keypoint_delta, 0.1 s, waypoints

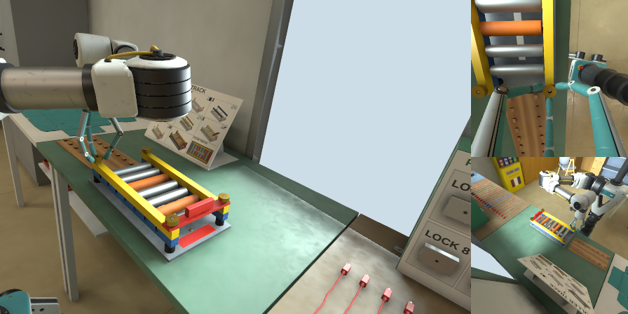R -355 361 723, 0 100 0, -96 0 -28, 31, tips 0 -22 199, 19 11 199, -19 11 199. Base. Camera 453, 6 38 92, 99 -16 0

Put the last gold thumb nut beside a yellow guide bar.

R500500501480501521521501476t500500500i500500500m501500500 B500501500
